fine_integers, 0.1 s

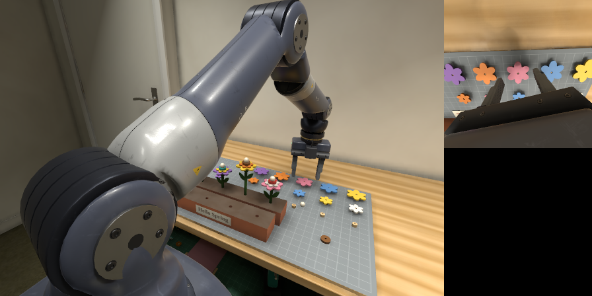R 660 -107 50, -1 1 -100, 26 -97 -1, 65. Base. Camera -31 -192 421, 79 47 -39, 50 -86 -1
65954,-10693,5003,-31091,-4039,82,6486,0,0,0

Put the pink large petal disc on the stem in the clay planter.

65949,-10626,4329,-31089,-4040,83,6486,1,3,1
